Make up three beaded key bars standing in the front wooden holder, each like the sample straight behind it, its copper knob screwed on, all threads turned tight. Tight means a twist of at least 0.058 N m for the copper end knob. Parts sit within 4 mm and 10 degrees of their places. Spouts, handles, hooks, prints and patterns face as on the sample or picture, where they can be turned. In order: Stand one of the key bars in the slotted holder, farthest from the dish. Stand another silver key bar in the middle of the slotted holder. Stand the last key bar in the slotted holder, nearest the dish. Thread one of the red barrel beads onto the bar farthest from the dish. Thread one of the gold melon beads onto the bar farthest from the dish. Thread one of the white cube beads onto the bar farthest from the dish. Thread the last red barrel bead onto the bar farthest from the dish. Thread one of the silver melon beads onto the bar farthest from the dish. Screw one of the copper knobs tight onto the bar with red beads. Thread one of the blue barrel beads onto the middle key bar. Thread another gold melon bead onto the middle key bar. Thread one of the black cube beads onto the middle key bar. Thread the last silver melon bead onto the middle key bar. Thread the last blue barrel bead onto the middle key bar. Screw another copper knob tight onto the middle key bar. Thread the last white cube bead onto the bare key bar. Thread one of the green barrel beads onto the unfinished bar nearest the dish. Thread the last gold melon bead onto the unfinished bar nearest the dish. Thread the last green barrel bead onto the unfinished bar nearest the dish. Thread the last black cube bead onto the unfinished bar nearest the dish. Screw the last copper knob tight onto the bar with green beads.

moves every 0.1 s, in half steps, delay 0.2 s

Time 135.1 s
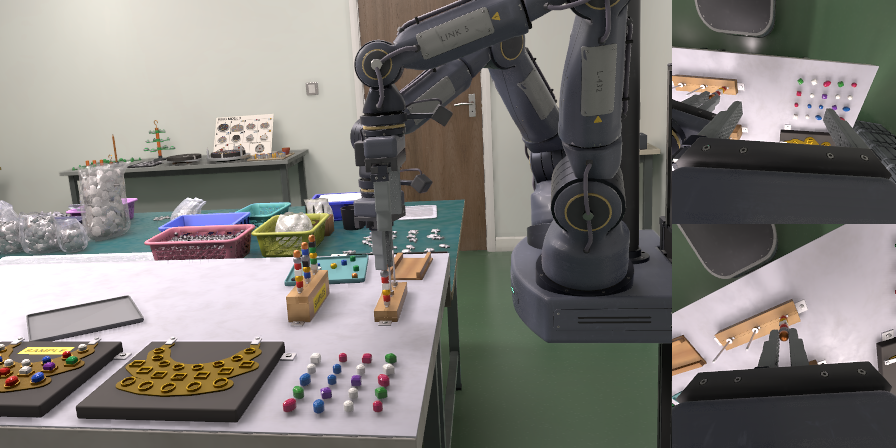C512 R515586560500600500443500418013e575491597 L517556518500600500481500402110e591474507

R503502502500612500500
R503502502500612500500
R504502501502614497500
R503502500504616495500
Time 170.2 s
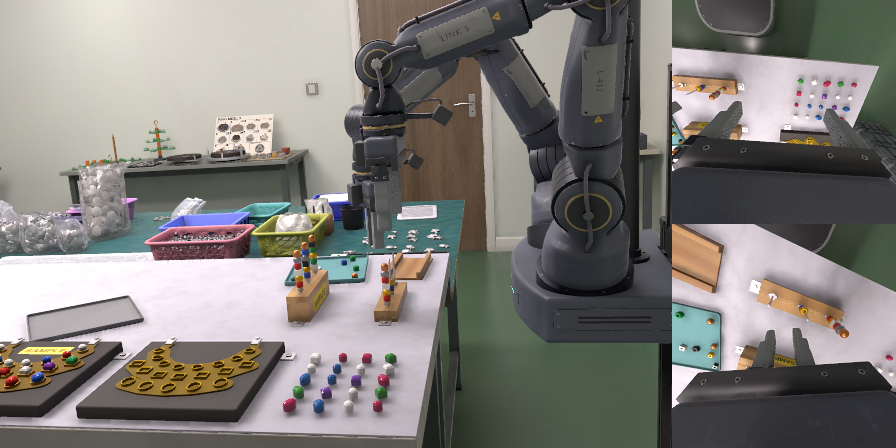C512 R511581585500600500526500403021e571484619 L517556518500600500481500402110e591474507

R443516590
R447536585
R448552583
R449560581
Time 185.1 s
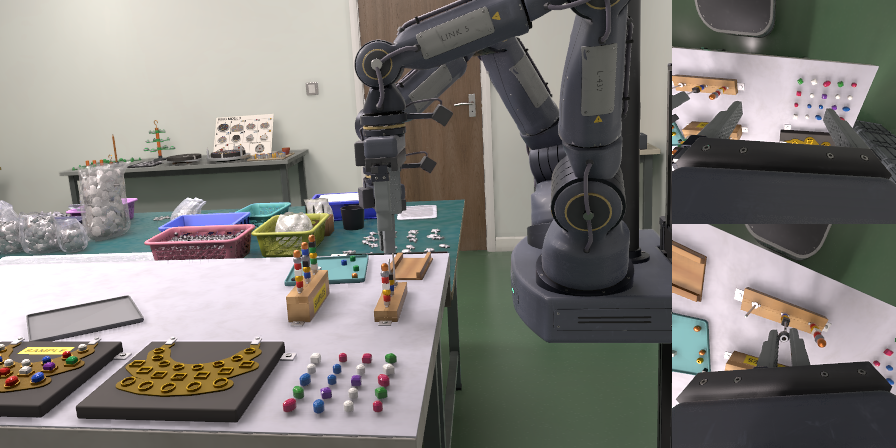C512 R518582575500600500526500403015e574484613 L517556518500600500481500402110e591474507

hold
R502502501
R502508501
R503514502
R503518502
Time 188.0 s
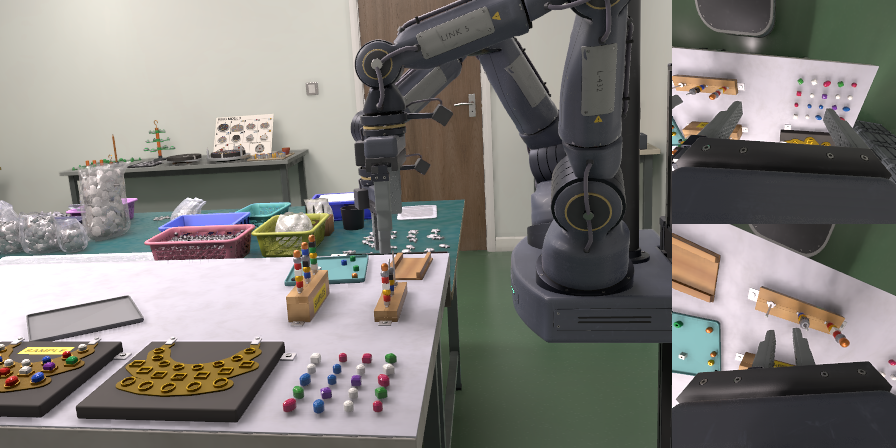C512 R515584585500600500523500403023e573484618 L517556518500600500481500402110e591474507

R474520597500508500500
R474526597502508501500
R476528596502508501500
R477528594500508500500
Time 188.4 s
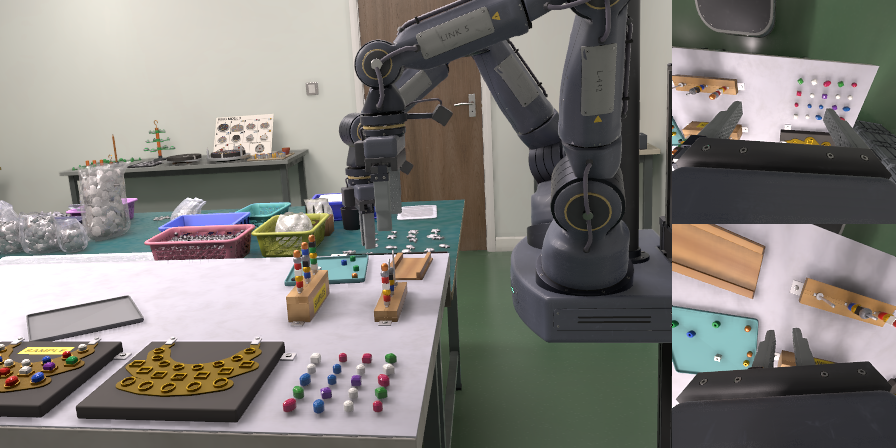C512 R509587605500600500517499401023e570484628 L517556518500600500481500402110e591474507

R474530597500510500500
R474530597500510500500
R474528595500508500500
R475528593500506500500
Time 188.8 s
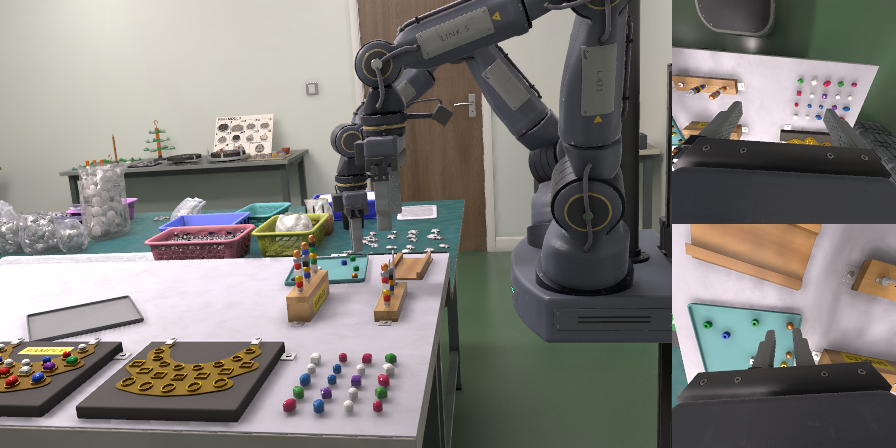C512 R503593626501600500511500401023e564488636 L517556518500600500481500402110e591474507

R478526582500506503500
R484518560500506503500
R490510537
R497504518
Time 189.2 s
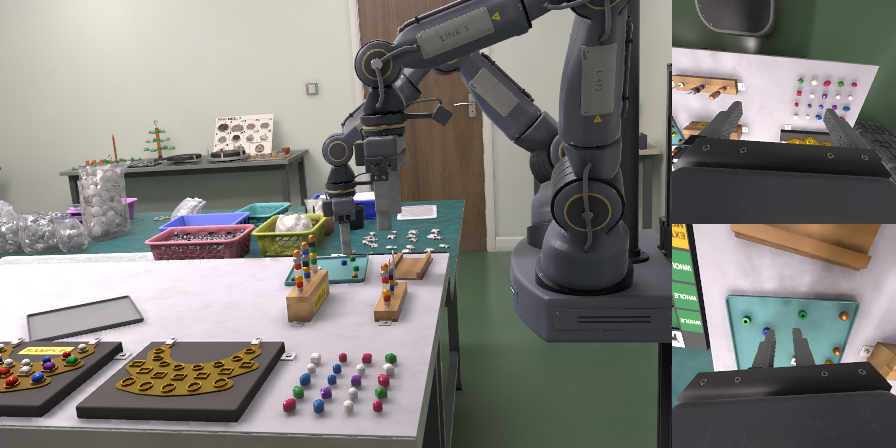C512 R497600645500600500505500400023e559493645 L517556518500600500481500402110e591474507

hold
hold
hold
hold
R502504501
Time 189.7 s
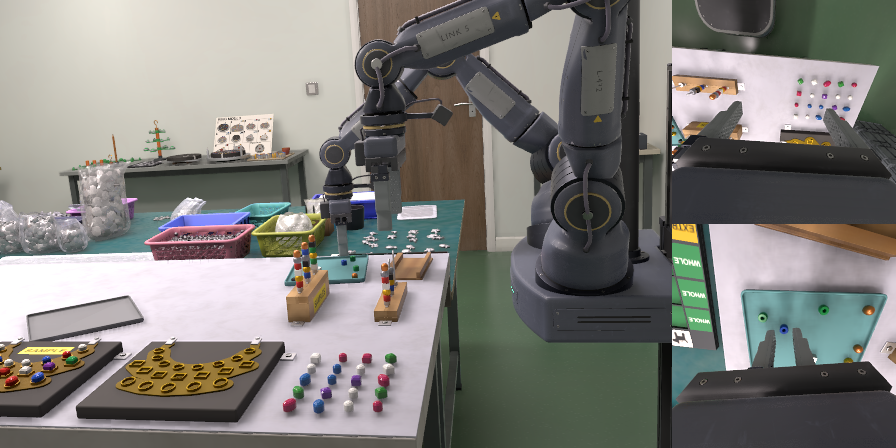C512 R495601650500600500504500400023e558495647 L517556518500600500481500402110e592474507

R502510501
R503520500
R503526500
R503522500
R502514501
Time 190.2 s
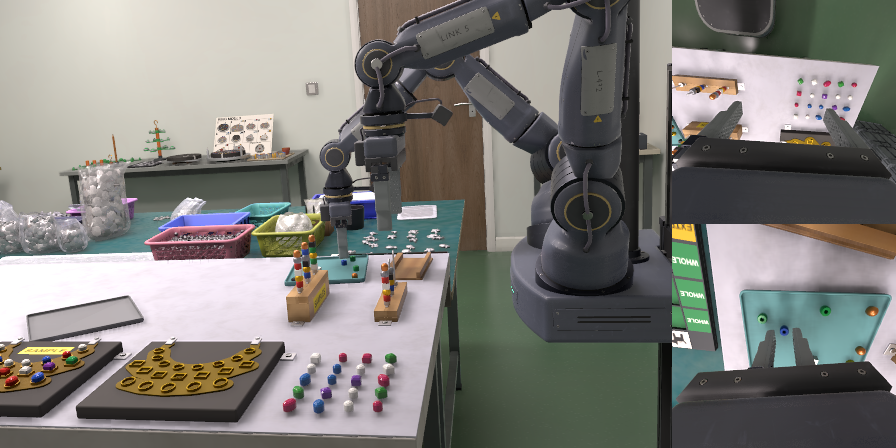C512 R495604650500600500504500400023e557496647 L517556518500600500481500402110e591474507

hold
hold
R501498498500500500478
hold
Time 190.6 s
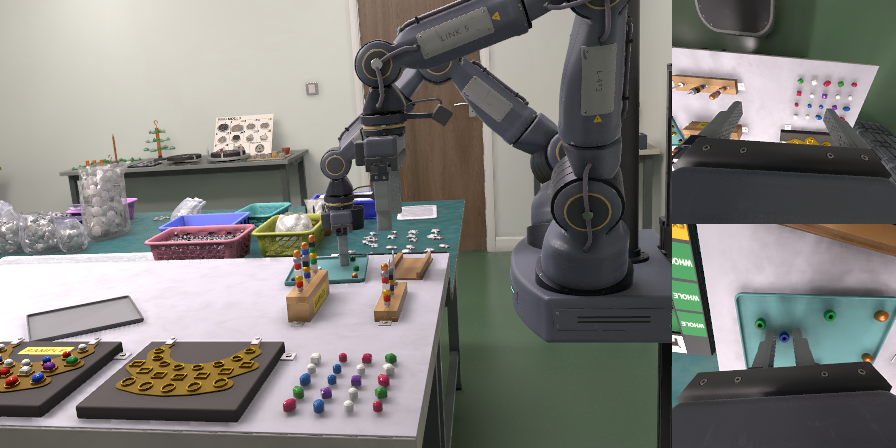C512 R495607651500600500504500400023e555498647 L517556518500600500481500402110e591474507

hold
hold
hold
hold
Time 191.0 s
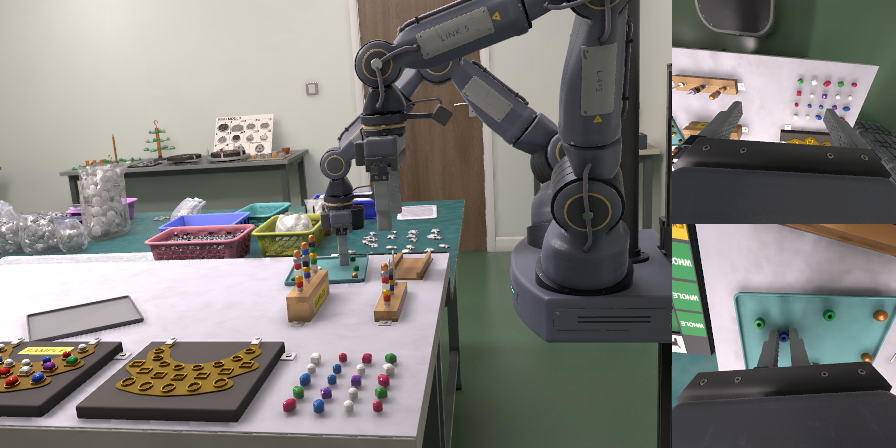C512 R495607650500600500504500400013e555498647 L517556518500600500481500402110e591474507

R502496501
R502486501e503494492
R503472500
R505462489
R509458474500498500500
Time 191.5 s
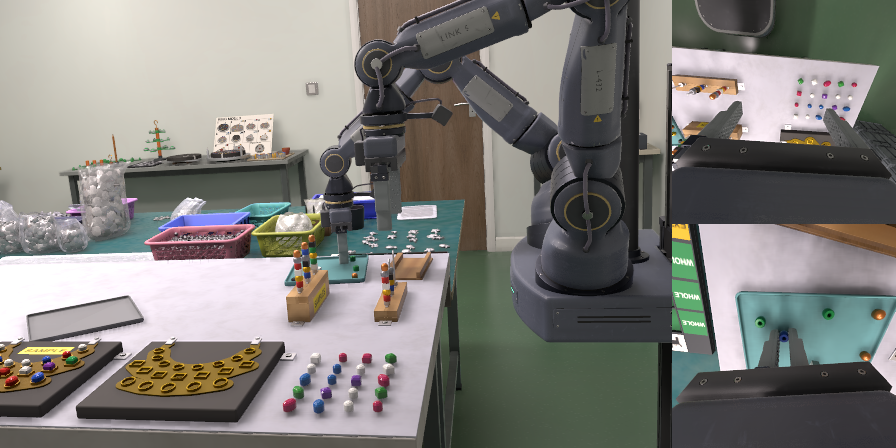C512 R495606650500600500504500400012e555497647 L517556518500600500481500402110e591474507

R517462448500496500500
R524466426500494500500
R527470414500492500500
R529468408500492500500
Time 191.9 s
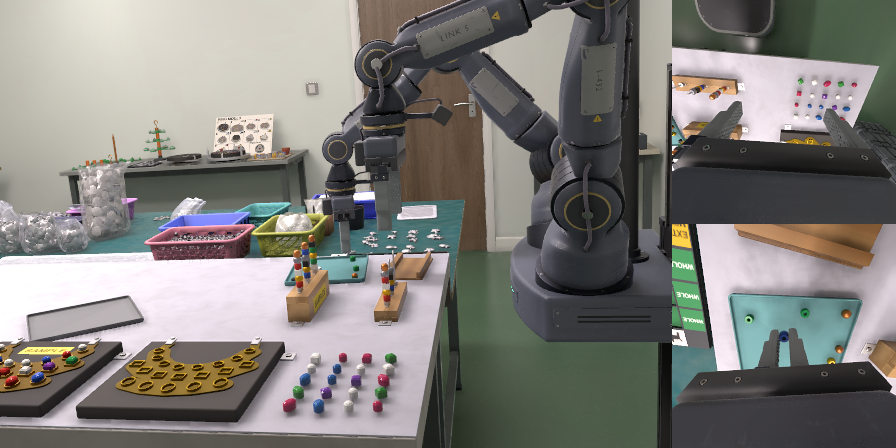C512 R498597642500600500506500400012e560492644 L517556518500600500481500402110e591474507

R529468408500492500500
R529466408500492500500
R529466408498492499500
R529468405498492499500
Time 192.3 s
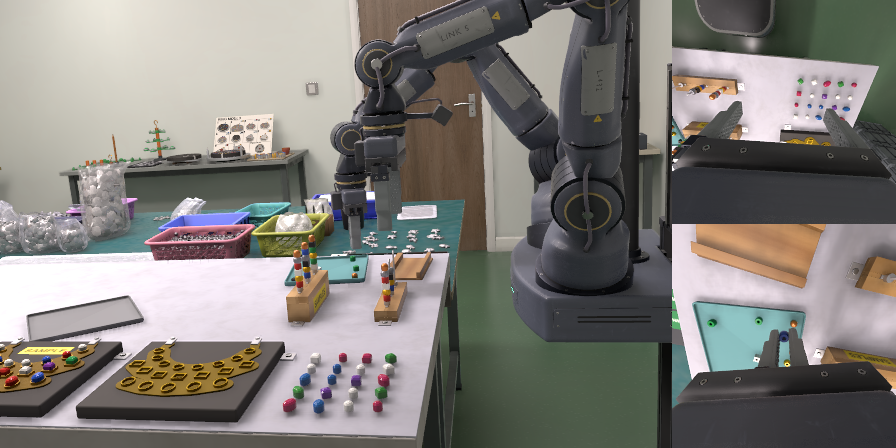C512 R504591623500600500512500401012e566487635 L517556518500600500481500402110e591474507

R528470407500492500500
R529472405500492500500
R531480406500492500500
R531490406500492500500
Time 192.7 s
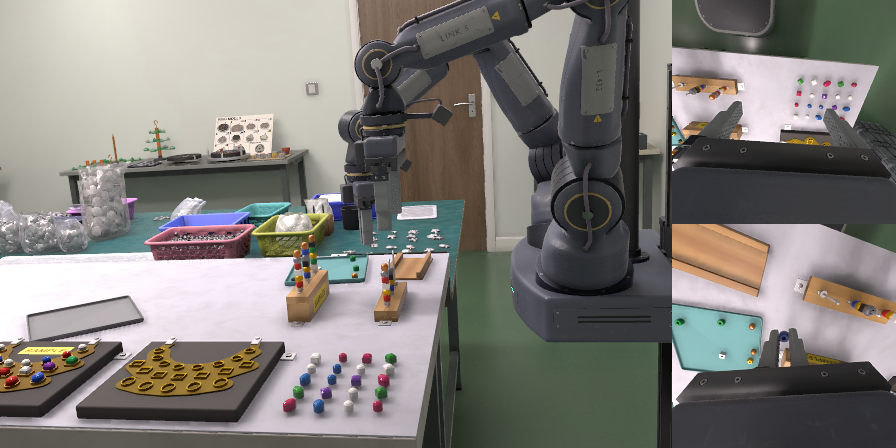C512 R510584602500600500518500402012e571483627 L517556518500600500481500402110e591474507

R528494409500492500500
R526498415498492499500
R520498438
R515500462
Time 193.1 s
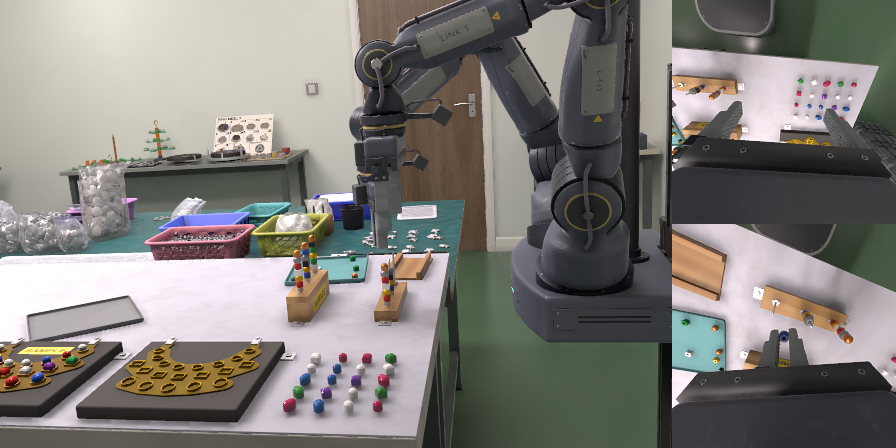C512 R516582582500600501524501403012e573483618 L517556518500600500481500402110e591474507

R507498483499498502500
R504498495
R502498501
hold
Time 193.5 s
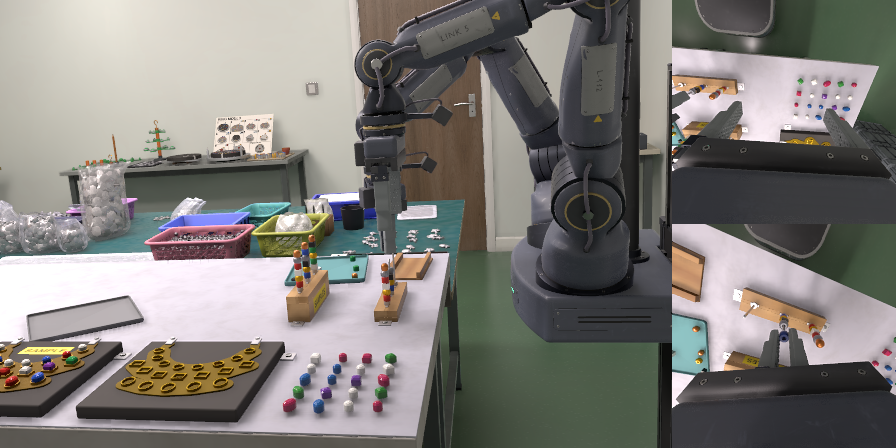C512 R518582574500600500526500403012e574484613 L517556518500600500481500402110e591474507

hold
R502502504
R502506504
R502512501
R502514501
R503518502
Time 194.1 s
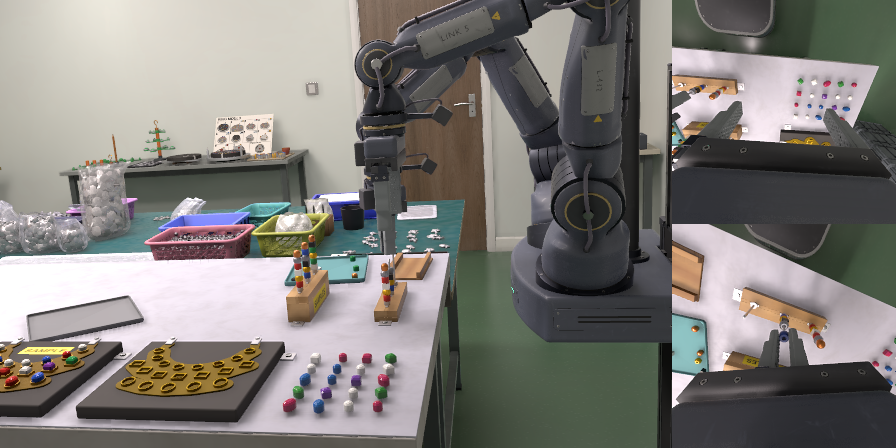C512 R518583575500600500526500403012e573484613 L517556518500600500481500402110e591474507

R503520502
R503520502
R502516501
hold
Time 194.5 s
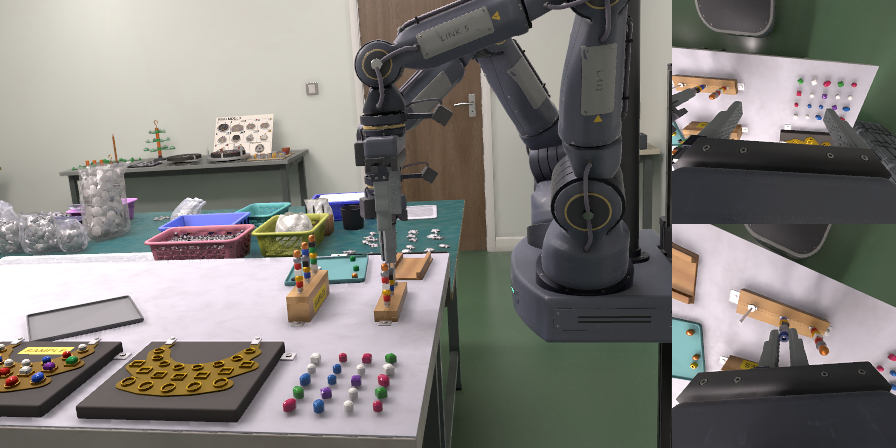C512 R518587575500600500526500403012e572485612 L517556518500600500481500402110e591474507

hold
hold
R502498501500500500511
hold
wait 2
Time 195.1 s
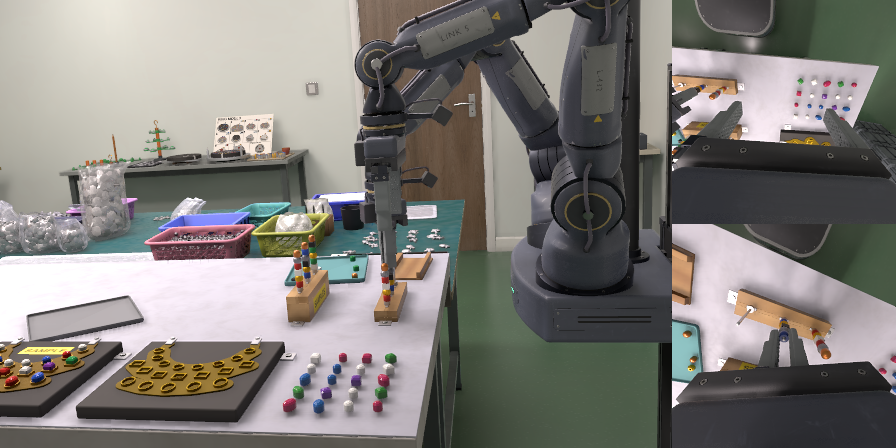C512 R518589575500600500526500403012e571486612 L517556518500600500481500402110e591474507

hold
hold
R503492502
R503478502
